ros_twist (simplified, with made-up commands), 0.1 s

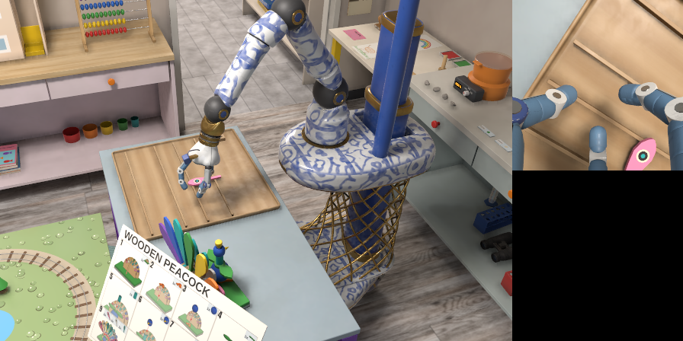R 542 120 90, 33 13 -94, 11 -99 -10, 45, tips 0 -30 147, 27 15 147, -26 16 147. Base. Camera 835 1339 1140, -29 -73 -62, -94 35 2

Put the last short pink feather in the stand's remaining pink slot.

twist: {linear: {x: -0.063, y: -0.258, z: -0.080}, angular: {x: -0.35, y: 0.70, z: 0.19}}
gripper: {position: 0.045}
thumb: {thumb_x: 0.000, thumb_y: 0.000, thumb_z: 0.000}
index: {index_x: 0.000, index_y: 0.000, index_z: 0.000}
middle: {middle_x: 0.000, middle_y: 0.000, middle_z: 0.000}
cmd_vel: {linear: {x: 0.000, y: 0.000}, angular: {z: 0.00}}
